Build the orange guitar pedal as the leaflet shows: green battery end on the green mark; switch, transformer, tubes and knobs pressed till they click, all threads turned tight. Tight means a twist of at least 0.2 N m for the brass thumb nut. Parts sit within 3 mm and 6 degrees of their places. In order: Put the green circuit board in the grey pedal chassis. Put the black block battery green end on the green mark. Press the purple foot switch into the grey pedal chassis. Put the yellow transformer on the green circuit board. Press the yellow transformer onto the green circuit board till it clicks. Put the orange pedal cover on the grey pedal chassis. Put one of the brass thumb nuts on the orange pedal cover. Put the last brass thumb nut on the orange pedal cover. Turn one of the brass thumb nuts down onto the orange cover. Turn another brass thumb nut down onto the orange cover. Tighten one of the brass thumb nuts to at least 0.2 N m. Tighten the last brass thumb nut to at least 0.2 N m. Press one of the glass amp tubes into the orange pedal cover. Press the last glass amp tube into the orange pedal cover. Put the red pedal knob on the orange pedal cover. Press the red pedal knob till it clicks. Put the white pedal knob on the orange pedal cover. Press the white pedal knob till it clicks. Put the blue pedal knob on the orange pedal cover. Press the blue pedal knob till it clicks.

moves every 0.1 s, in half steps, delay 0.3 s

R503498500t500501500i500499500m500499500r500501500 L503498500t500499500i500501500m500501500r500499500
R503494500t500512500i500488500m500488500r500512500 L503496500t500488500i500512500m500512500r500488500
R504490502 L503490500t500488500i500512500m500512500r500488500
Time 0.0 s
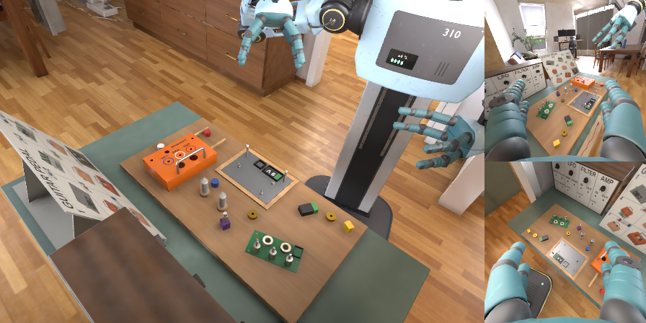C545 R519579413498573432400502505111t519434631i519566631m481566631r481434631e513595502 L589594367400507505505509599112t519566631i519434631m481434631r481566631e696633401

R502488503t500511499i500489499m500489499r500511499 L501488502t500489500i500511500m500511500r500489500
Rt500511499i500490499m500490499r500510499 Lt500489500i500511500m500511500r500489500
R501494502t500512500i500489500m500489500r500511500 Lt500489500i500511500m500511500r500489500
Rt500513500i500488500m500488500r500512500 L504498502t500489500i500511500m500511500r500489500
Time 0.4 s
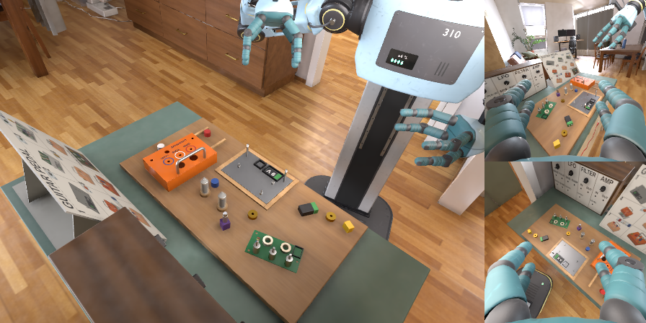C545 R519579413498573432400502505094t519445631i519555632m481555632r481445632e513594502 L589593367400507505505509599095t519555631i519444631m481444631r481556631e696633400

R503498500t500513500i500488500m500488500r500512500 Lt500489500i500511500m500511500r500489500
Rt500512500i500488500m500488500r500512500 Lt500489500i500511500m500511500r500489500
Rt500512500i500488500m500488500r500512500 Lt500489500i500511500m500511500r500489500
Rt500507500i500488500m500488500r500512500 Lt500488500i500512500m500512500r500488500
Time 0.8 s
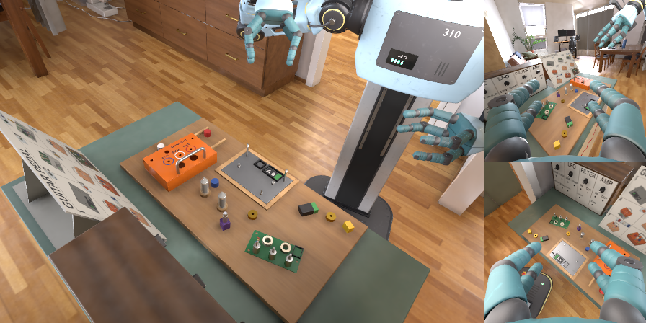C545 R519578413498573432400502505066t519460631i519543631m481543631r481457631e512593501 L589592367400507505505509599069t519542631i519456631m481456631r481544631e696633399

Rt500505500i500493500m500493500r500507500 Lt500488500i500512500m500512500r500488500
R504498502t500503500i500495500m500495500r500505500 L504498502t500494499i500512499m500512499r500488499
Rt500504499i500494499m500494499r500506499 Lt500496499i500506499m500506499r500494499
Rt500515495i500477492m500477492r500523492 Lt500498499
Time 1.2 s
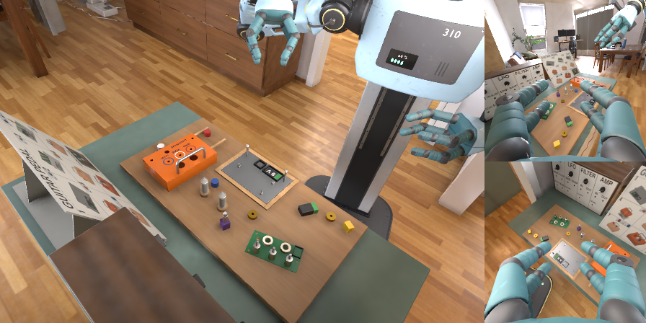C545 R519578413498573432400502505040t519473631i519529631m481529631r481471631e512593501 L589592367400507505505509599041t519527632i519470632m481470632r481530632e696633399

R504498502t500506499i500490498m500490498r500510498 Lt500490497i500512496m500512496r500488496
Rt500496501i500504501m500504501r500496501 Lt500499500i500503500m500503500r500497500
Rt500492503 Lt500491498i500516495m500516495r500484495
Lt500504502i500496502m500496502r500504502
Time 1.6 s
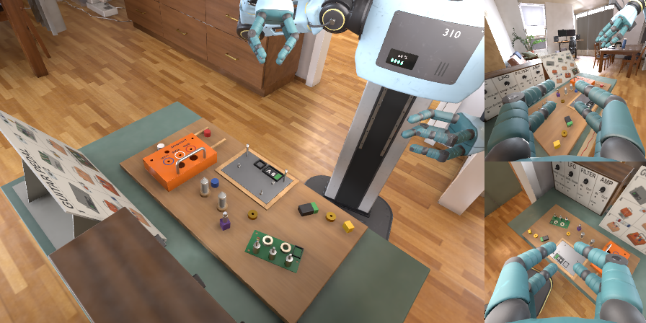C545 R519578413498573432400502505016t519483628i519515628m481515628r481485628e512593501 L590592367400507505505508599027t519521630i519478631m481478631r481522631e696633399

B500499499
B503492493
B507480484
B510467474
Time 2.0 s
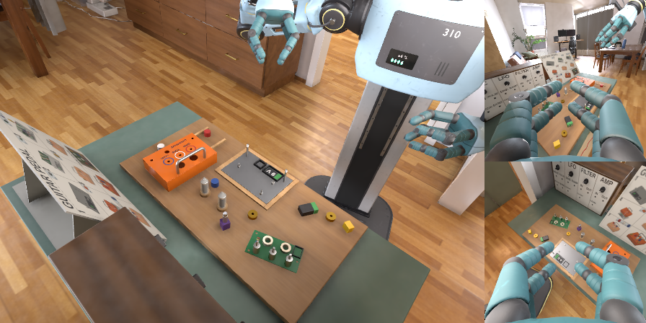C545 R519578413498573432400502505030t519476631i519523630m481523630r481477630e512593501 L590592367400507505505508599015t519517630i519486629m481486629r481514629e696633399

B513456465
B515448458
R498500504 B516444455
B516444455
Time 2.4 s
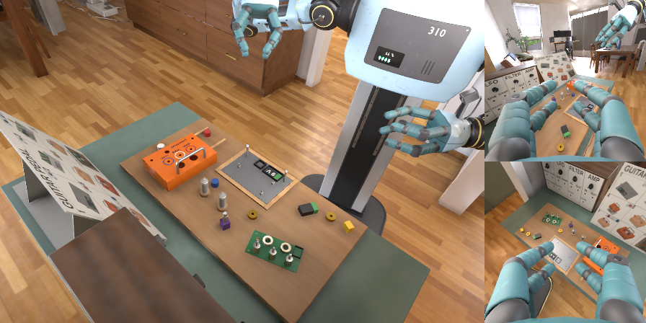C545 R511577419494573432400501509031t519476631i519524631m481524631r481476631e506593508 L579592370401507509510508599024t519520631i519480631m481480631r481520631e685633398

B515447458
B513454463
B511464471
B507477481
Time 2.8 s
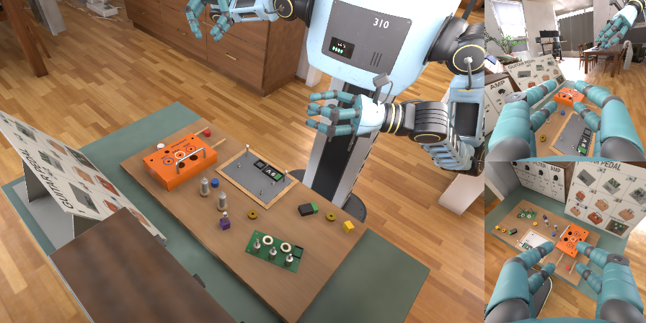C545 R477578444485573434403502524031t519476631i519524631m481524631r481476631e490593529 L538592386403507524524508597025t519520631i519480631m481480631r481520631e653633397

B503490492
hold
hold
hold
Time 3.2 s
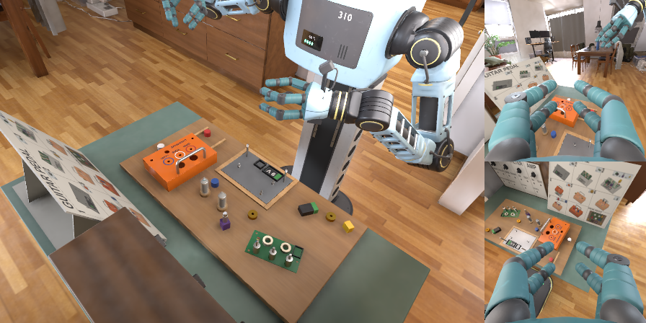C545 R462578459480573435405502531031t519476631i519524631m481524631r481476631e480593545 L518592396405508531532509594025t519520631i519480631m481480631r481520631e631633398

hold
hold
hold
hold
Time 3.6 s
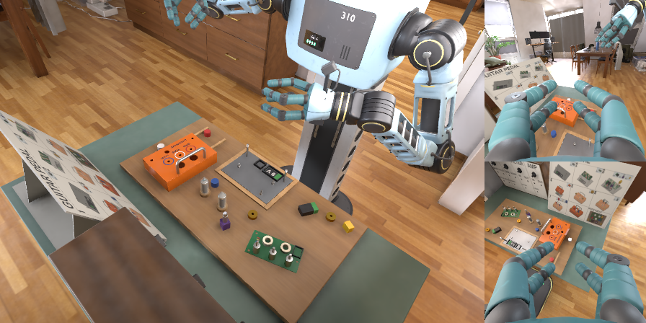C545 R464578458480573435405502531031t519476631i519524631m481524631r481476631e480593546 L519592395405507531532508594025t519520631i519480631m481480631r481520631e630633398

hold
R503490500e500492500 L503490500e500492500
R501476502e500476500 L501476502e500476500
R503456500e500458500 L503456500e499460498
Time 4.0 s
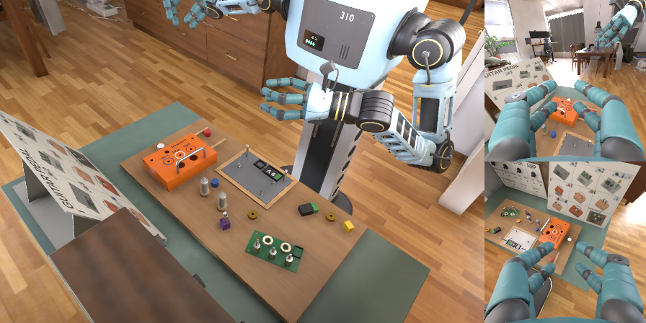C545 R463578458480573435405502531031t519476631i519524631m481524631r481476631e480593546 L519592396405507531532509594025t519520631i519480631m481480631r481520631e630633398

R503440500e497442500 L503440500e496448495
R503432500e494434499 L503432500e495442494
R503434500e497436500 L503434500e496442495
R503438500e497440500 L503438500e499442498
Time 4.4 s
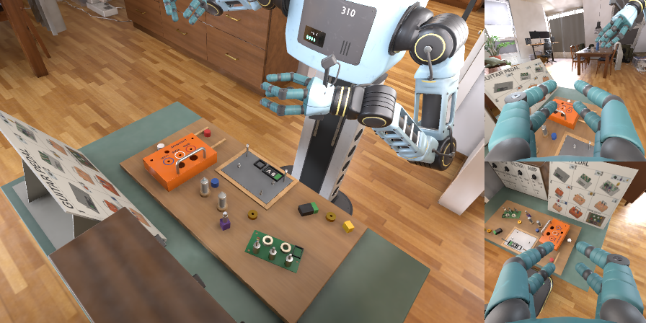C545 R463573458480573435405502531031t519476631i519524631m481524631r481476631e480590546 L519588396405507531532508594025t519520631i519480631m481480631r481520631e630630398

R503446500e503448500 L503446500e502444503
R503458500e506460501 L503458500e506448508
hold
hold
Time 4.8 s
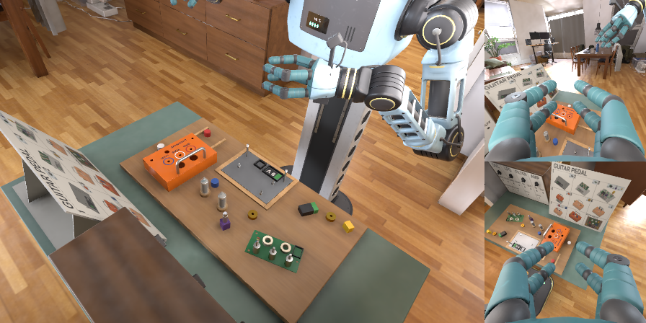C545 R463564458480573435405502531031t519476631i519524631m481524631r481476631e479580545 L519579396405507531532509594025t519520631i519480631m481480631r481520631e629621397

hold
hold
hold
L501496502503500500500
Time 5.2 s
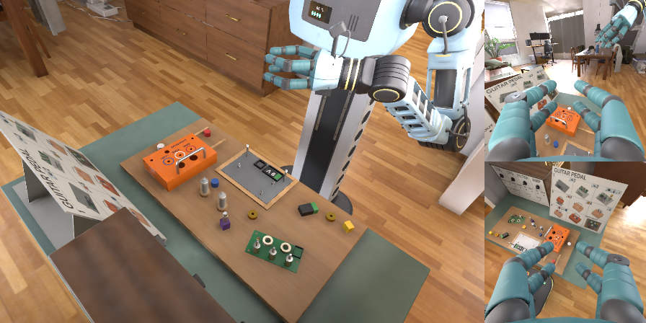C545 R463559458480573435405502531031t519476631i519524631m481524631r481476631e480575545 L519574396405507531532509594025t519520631i519480631m481480631r481520631e630614398

R504498502 L498490504511502504500e496500498
L489478506523504510500e492500493
L478462504540506515500e485500487
L468446502560506519500e478498482
L459436494580508521500e472498477
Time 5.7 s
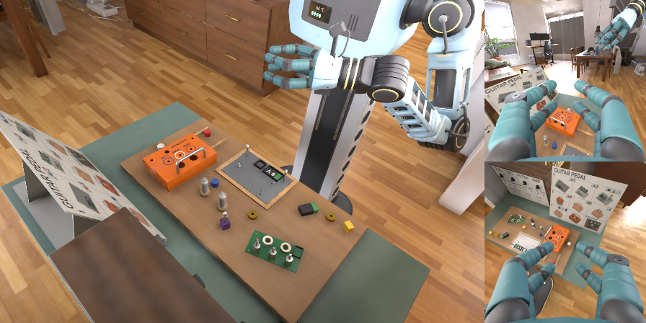C545 R463559458480573435405502531031t519476631i519524631m481524631r481476631e480575545 L518573396405505532532506595025t519520631i519480631m481480631r481520631e629614398

L453430479600508524500e466496473
L444434458618508522500e459494471
L433448433635508516500e454492467
L420476405651504508500e449488464
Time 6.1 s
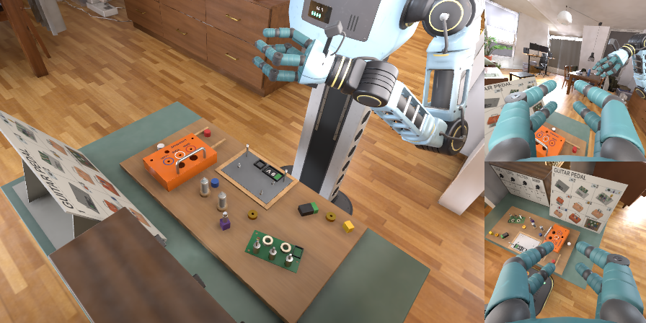C545 R463559458480573435405502531031t519476631i519524631m481524631r481476631e480575545 L514565396407488534536483592025t519520631i519480631m481480631r481520631e626614395

L406518380665498500500e445484459
L395574359677488489500e444480458
L392638346682478477500e442474452
L405700340691466468500e442466449
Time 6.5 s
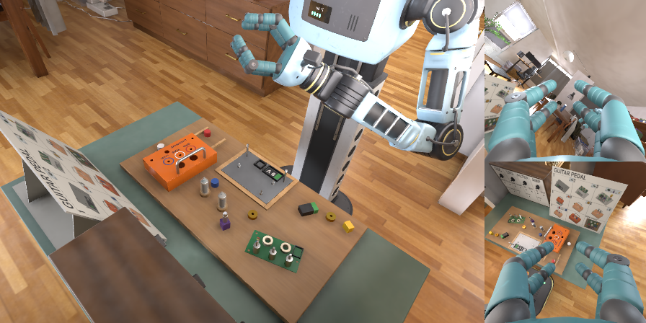C545 R463559458480573435405502531031t519476631i519524631m481524631r481476631e480575545 L503555387411459519544433559025t519520631i519480631m481480631r481520631e619613390

L436736344703454468500e444460445
L475730362719446481500e446456448
L507692395728440502500e451458454
L523646436730430521500e456462463
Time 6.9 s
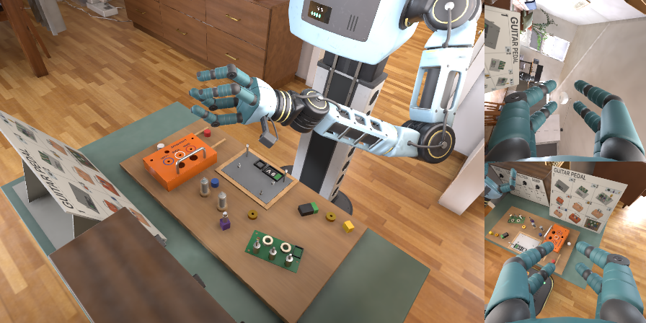C545 R463559458480573435405502531031t519476631i519524631m481524631r481476631e480575545 L486571362409469473537410477025t519520631i519479631m481480631r481520631e610610384

L532612473720420528500e461464467
L542590495701410523500e466460466
L558582500678400510500e475452459
L582574491653392492500e483444452
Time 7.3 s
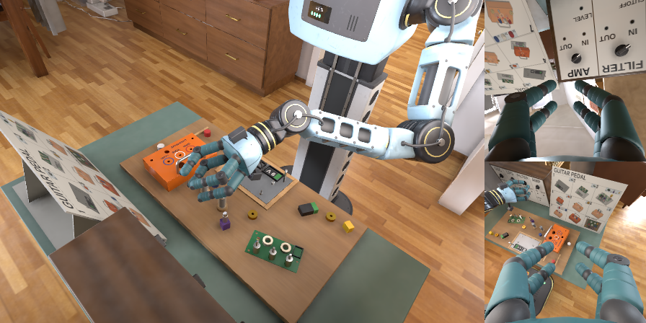C545 R463559458480573435405502531031t519476631i519524631m481524631r481476631e480575545 L484605342421527445553485417025t519520631i519479631m481480631r481520631e602604377

L605562479630386477500e491436446
L622544468607386467500e498432446
L627524464584388462500e502432450
L624506467568394460500e504436456
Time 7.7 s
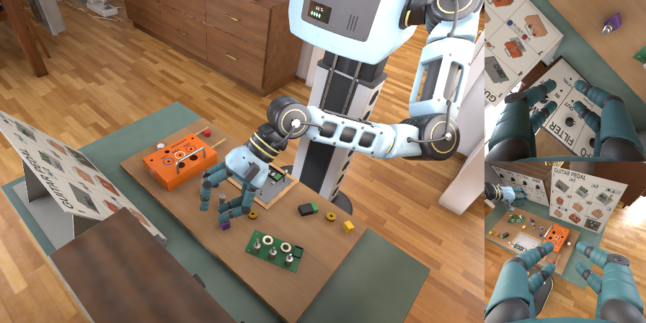C545 R463559458480573435405502531031t519476631i519524631m481524631r481476631e480575545 L494623341446576464583555492025t519520631i519479631m481479631r481521631e599597371

L613492472554404462500e504442463
L600484478543416467500e505450471
L582480484533432471500e506458478
L561480488523448477500e500468484
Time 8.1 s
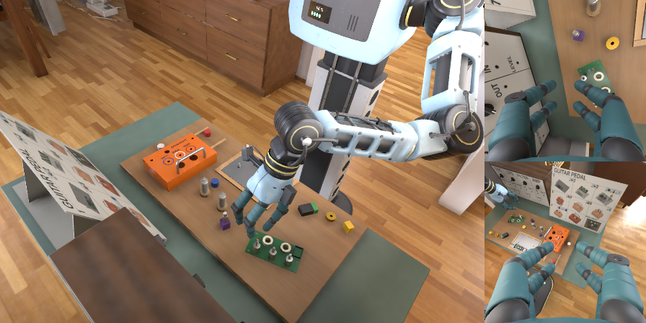C545 R463559458480573435405502531031t519476631i519524631m481524631r481476631e480575545 L514628336479596484573527563025t519520631i519479631m481479631r481521631e600587363

L542486492515466483500e500478490
hold
L512496499
hold
